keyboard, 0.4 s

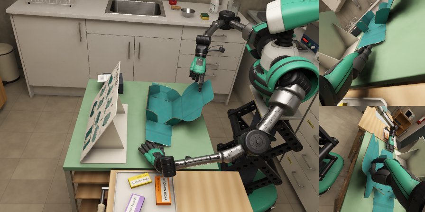R 276 728 1202, 4 99 10, -21 10 -97, 0, tips 33 78 95, 29 110 121, 5 40 64, -9 37 59, -22 37 55. L 62 915 779, -9 97 22, 33 24 -91, 30, tips 56 -104 74, 27 -143 97, 4 -153 102, -18 -145 98, -40 -123 85. Base. Camera 1683, 5 60 80, 100 -9 0

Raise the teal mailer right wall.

R> a69 r7 w2 L> a1 f3 w6 i1
